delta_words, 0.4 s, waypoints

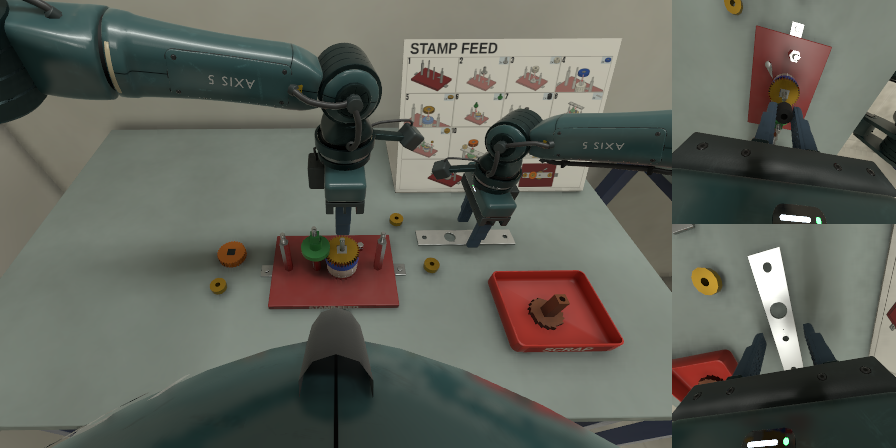R 256 482 394, 0 100 -1, -2 1 100, 53. L 10 368 318, 0 100 0, 1 0 -100, 21. Base. Head 0 50. Camera 511, 0 76 64, 100 0 0

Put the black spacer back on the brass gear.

R down 18 L down 27 close 10
